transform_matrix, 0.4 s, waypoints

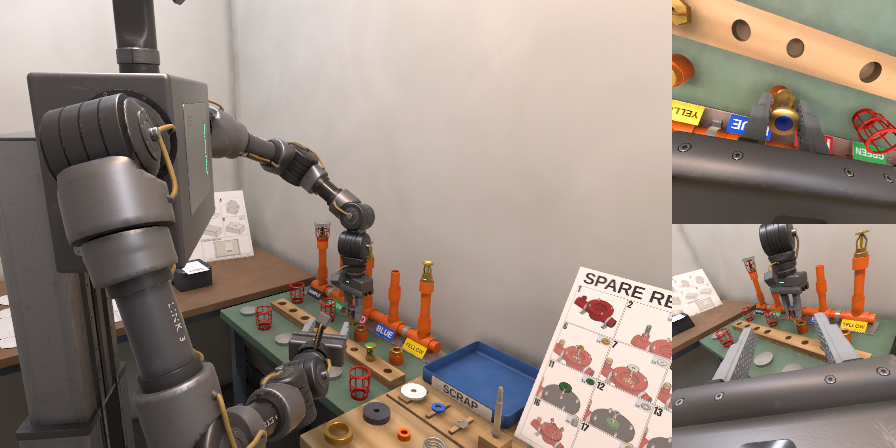R 369 112 185, 31 95 0, 95 -31 0, 66. L 471 395 76, 1 0 -100, -55 83 0, 28. Base. Camera 268 -837 668, 12 96 -25, 99 -12 1
right matrix: -0.003 0.949 0.314 0.369 -0.001 -0.314 0.949 0.112 1.000 0.003 0.002 0.185; gripper: 0.066
left matrix: -0.833 -0.553 0.005 0.471 -0.553 0.833 0.001 0.395 -0.005 -0.002 -1.000 0.076; gripper: 0.028
base: 0.000 0.000 0.000

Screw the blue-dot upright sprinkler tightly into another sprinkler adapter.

right matrix: -0.001 0.951 0.309 0.369 0.000 -0.309 0.951 0.111 1.000 0.001 0.001 0.185
left matrix: -0.625 -0.781 0.003 0.483 -0.781 0.625 0.002 0.402 -0.003 -0.002 -1.000 0.080; gripper: 0.001
